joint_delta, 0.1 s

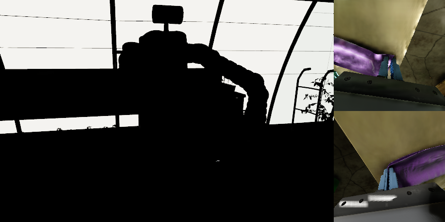R joints 68 13 -80 53 86 -81 -47, 944 13 816, -17 21 -96, -98 6 19, 3. L joints 72 19 -87 53 94 -80 -60, 957 94 816, -19 -20 -96, 98 -6 -19, 9. Torso joints 755. Base. Camera 1752 -375 1282, -95 22 -23, 22 98 1

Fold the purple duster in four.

R500509498519491510510497 L500506500514494508506496 B500500500
